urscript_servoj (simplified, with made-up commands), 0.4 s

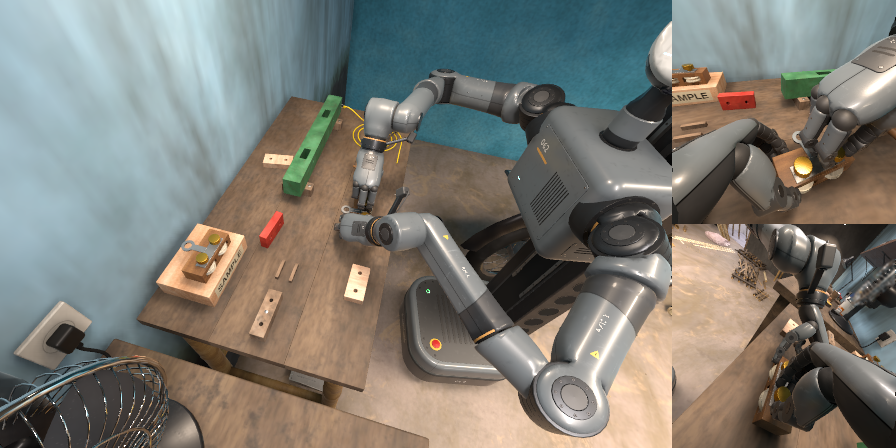R joints 58 57 -49 117 89 -65 -11, 516 -32 56, 0 -1 -100, 21 98 -1, 18, tips 17 30 124, 25 64 125, 6 64 125, -13 41 66. L joints 45 64 -51 125 61 -51 74, 535 41 29, -20 -54 -82, -98 16 14, 43, tips 16 -17 123, 26 -77 125, 6 -77 125, -14 -43 56. Torso joints 552. Base. Camera 608 555 674, -1 -62 -78, -100 -6 6
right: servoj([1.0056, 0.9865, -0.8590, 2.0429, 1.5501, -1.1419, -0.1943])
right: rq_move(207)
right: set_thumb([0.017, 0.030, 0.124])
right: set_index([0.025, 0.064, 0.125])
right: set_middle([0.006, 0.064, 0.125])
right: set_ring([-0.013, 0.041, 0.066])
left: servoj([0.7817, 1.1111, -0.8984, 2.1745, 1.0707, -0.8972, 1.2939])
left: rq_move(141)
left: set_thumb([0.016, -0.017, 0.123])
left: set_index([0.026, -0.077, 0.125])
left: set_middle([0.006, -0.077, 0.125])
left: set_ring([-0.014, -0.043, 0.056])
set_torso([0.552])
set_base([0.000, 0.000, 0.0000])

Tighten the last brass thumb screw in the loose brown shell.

right: servoj([0.9393, 0.9974, -0.8812, 2.1908, 1.1408, -1.1526, 0.4322])
right: rq_move(251)
right: set_thumb([0.018, 0.044, 0.120])
right: set_index([0.025, 0.058, 0.124])
right: set_middle([0.006, 0.057, 0.122])
right: set_ring([-0.013, 0.041, 0.063])
left: servoj([0.7841, 1.1104, -0.8983, 2.1705, 1.0782, -0.8987, 1.2899])
left: rq_move(179)
left: set_thumb([0.020, -0.043, 0.117])
left: set_index([0.025, -0.062, 0.122])
left: set_middle([0.006, -0.063, 0.122])
left: set_ring([-0.013, -0.043, 0.056])
set_base([0.000, 0.000, 0.0006])
